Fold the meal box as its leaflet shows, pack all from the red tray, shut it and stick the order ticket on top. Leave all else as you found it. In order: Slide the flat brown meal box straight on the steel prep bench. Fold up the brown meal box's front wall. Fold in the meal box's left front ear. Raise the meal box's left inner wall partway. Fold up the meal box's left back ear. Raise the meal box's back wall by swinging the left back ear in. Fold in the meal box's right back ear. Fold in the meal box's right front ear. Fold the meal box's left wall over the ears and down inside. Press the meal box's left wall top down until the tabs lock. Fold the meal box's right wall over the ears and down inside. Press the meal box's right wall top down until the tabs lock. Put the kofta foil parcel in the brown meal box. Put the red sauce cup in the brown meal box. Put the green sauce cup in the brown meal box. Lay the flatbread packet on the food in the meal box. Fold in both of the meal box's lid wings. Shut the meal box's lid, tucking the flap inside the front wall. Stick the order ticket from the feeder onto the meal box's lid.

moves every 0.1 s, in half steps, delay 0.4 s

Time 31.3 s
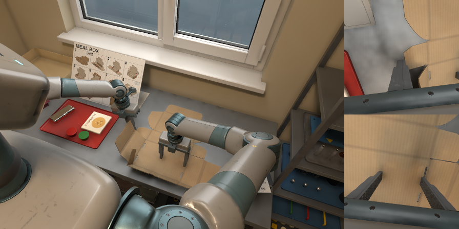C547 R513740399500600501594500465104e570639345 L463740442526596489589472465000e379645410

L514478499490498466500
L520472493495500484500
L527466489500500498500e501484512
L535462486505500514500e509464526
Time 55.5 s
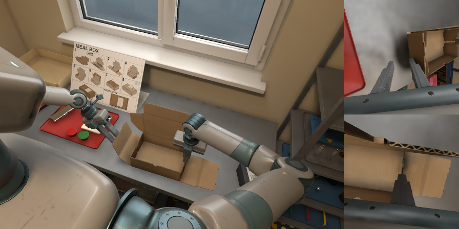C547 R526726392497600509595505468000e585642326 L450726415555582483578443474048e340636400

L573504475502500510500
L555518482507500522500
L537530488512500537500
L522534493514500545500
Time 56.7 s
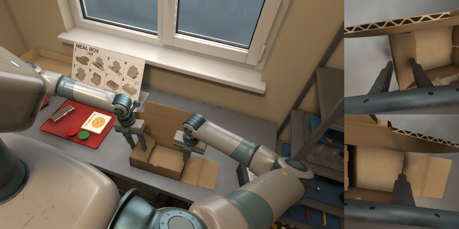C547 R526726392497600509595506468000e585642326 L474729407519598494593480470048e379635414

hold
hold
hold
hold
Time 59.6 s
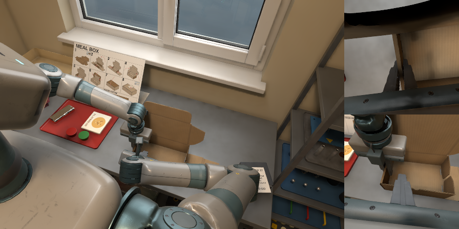C547 R479712391509570571596513475000e557666335 L470737408496600502595504469010e395637414

R498502502
hold
hold
hold
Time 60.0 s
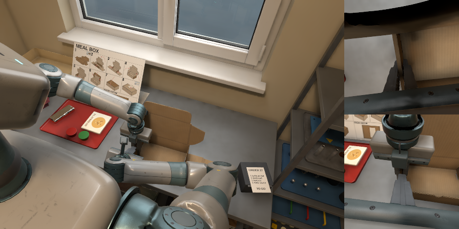C547 R469716398510566575596514475000e546670339 L470737408496600502595504469010e395637414

hold
R500498496
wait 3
R500500498 L494504500504500510507
R500504498
R500512498
R500518498 L498504500502500506507
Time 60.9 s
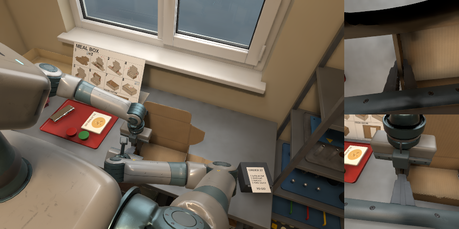C547 R469716398509566575596514475000e546670339 L470737408496600502595504469010e395637414

R500524498 L498504500502500506500
R500526498 L498504500502500506507
R500528498e498504496
R500526498
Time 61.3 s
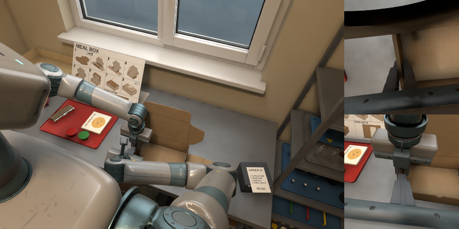C547 R469717398509566575596514475000e546670339 L470737408494600502595506469012e396636414

R500532498 L498504500502500504507
R498536498
R498538498 L498504498500500502507
L500502498500500502507
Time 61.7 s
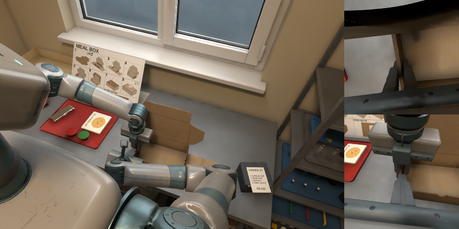C547 R469720398510565575596514475000e546671337 L470737409493600503595507469012e396636414

R498528498
R498504498
R498480498e501486514
R498474498e501486516
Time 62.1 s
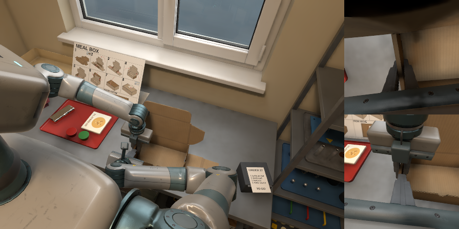C547 R469721398510563577596515475000e546672337 L470737408493600503595508469013e397637414

R496476498e499488514 Le510494502
Re500492508
R500492496500500500500
hold
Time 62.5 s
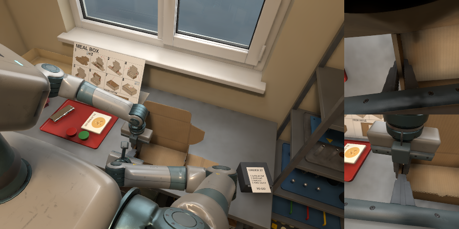C547 R469720398510565575596514475000e546672337 L470737409493600503595508469013e397637414

R500498498
R498496496 L498500498500500502490
R497482480 L500500498498500494500
R504468464496500500500 L502500498495500486500
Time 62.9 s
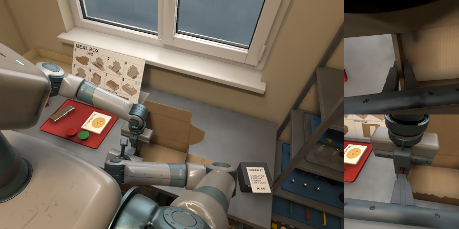C547 R469718398510566575596514475000e546671339 L470737409493600503595508469013e397636414

R542464456480502499500e544476496 L496504500496500492495
R590468456460502500500e584448492 L500502498498500496495
R630478464448502502500e617428483 L502510498
R648486466446502504500e631418470 L502520498
R653494473450502504500e634416454 L502522498
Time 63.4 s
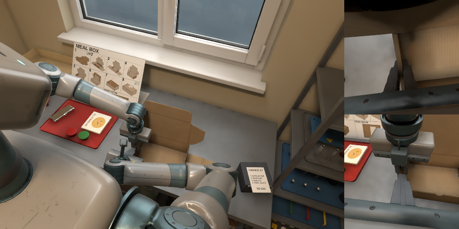C547 R469716396510566575596514475000e546671338 L470737408498600501595502469009e393636414

R655502477454502506500e629416442
R657508483458502506500e621418433
R659512485460500506500
R659512487462500506500
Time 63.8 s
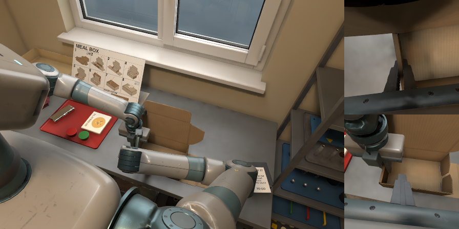C547 R485712390510581557596508472000e561662336 L470738408500600501595500469009e392637414

R657512487462500506500
R653516485464502508500
R651524485466502506500e554446446
R645538482470502507500
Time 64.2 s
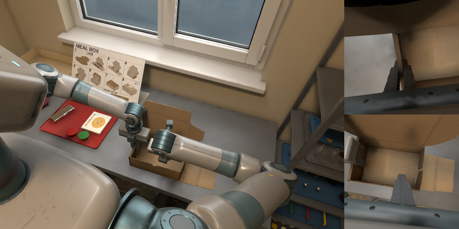C547 R509713386508593536595504470000e581649326 L470738408500600501595501469009e393637414

R641554480476500505500
R635568476482500505500
R627578476486500503500
R607570479490500502500
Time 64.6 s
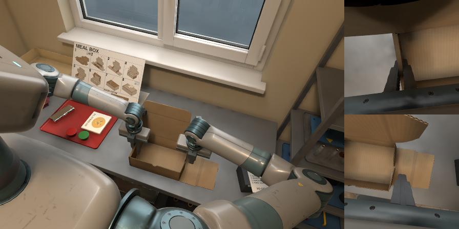C547 R534716384504599516595501469000e593639315 L470738408499600501595501469009e393637414

R583556482492500502500
R551536488
hold
hold
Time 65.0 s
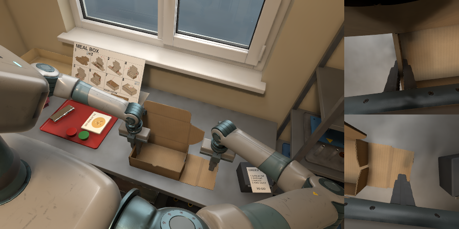C547 R556726381501600504595501469000e597637307 L470738408499600501595501469009e392637414

hold
hold
hold
hold
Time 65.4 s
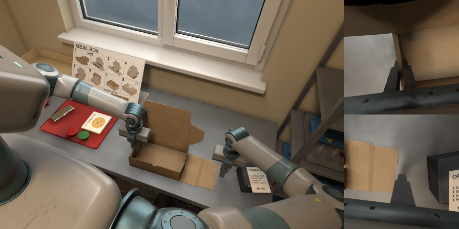C547 R567733378500600501595500469000e598638304 L470738408500600501595501469009e392637414

hold
R498500502
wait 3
R494522504
R490542506
R488548505e483522519
R490536506
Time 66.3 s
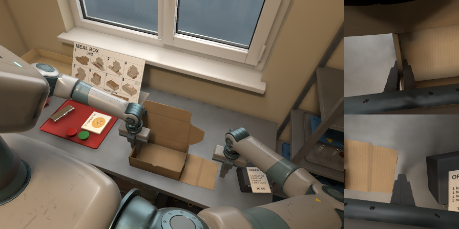C547 R567734378500600501595500469000e598638304 L470738408500600501595501469009e392637414

R488520505
R486510505
R488504503
R490500502
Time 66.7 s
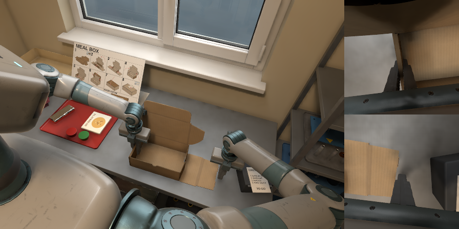C547 R565739379500600500595500469000e596640306 L470738408500600501595501469009e392637414

R492494502
R492486502
R490472502
R488462503
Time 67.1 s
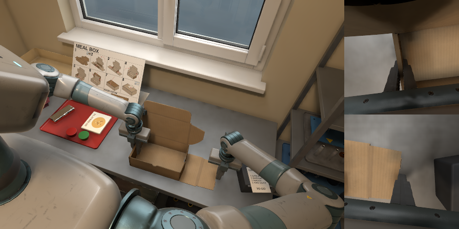C547 R564741380500600501595500469000e595641307 L470738408500600501595501469009e392637414

R482452505
R476446507
R466444510
R455446514
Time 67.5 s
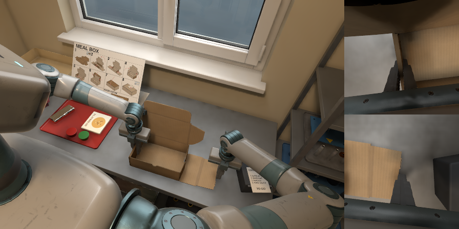C547 R564739380501600501595499469000e596641307 L470738408499600501595501469009e392637414

R441452519
R439460519
R470476509
R510494496e508490492
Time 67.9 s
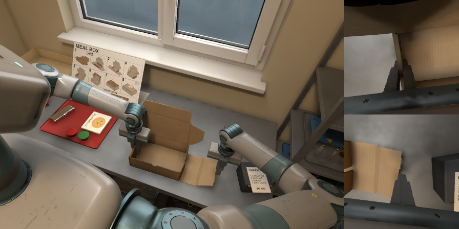C547 R561731380501600500595499469000e597638308 L470738408499600501595501469009e392637414

R549526484e513496473
R567552479e511504466
R553572482
R532578489502500504500
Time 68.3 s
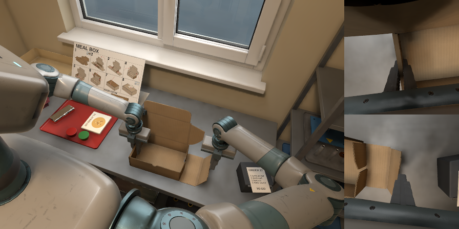C547 R555724382501600500595499469000e596637311 L470738408500600501595501469009e393637414

R500556498507500522500
R478524505514500543500
R459490512519500559500
R443470520523500567500
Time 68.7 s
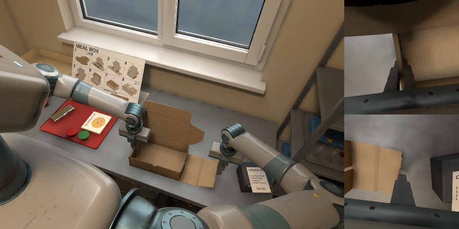C547 R564732380500600500595500469000e597637307 L470738408500600501595501469009e392637414

R425476525523500565500
R411488530519500559500
R419480528514500543500
R435456523509500526500
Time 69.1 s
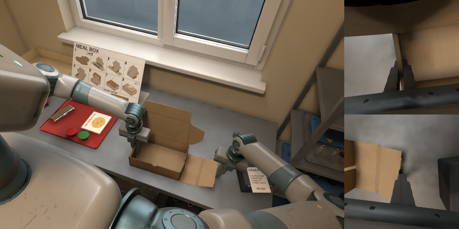C547 R562736380478597507592523470000e598640301 L470738409499600501595501469009e392637414

R441438519505500514500e504490506
R433434521504500510500e503486514
R447450516e503488514
hold
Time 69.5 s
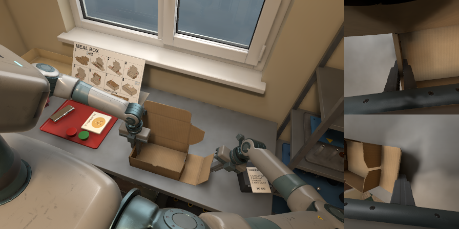C547 R550733384451585516581552474000e597645296 L470738409500600501595501469009e392637414

hold
hold
hold
hold
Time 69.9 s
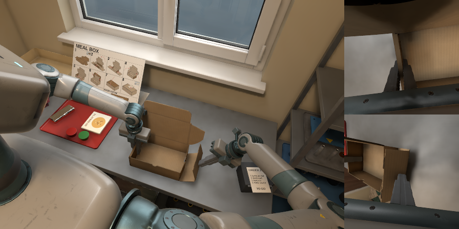C547 R541724387446582518578557475000e598643297 L470738409500600501595501469009e392637414

R502502498500500500540
R504504498500500500540
R480502507500500500540
R445498518500500500521
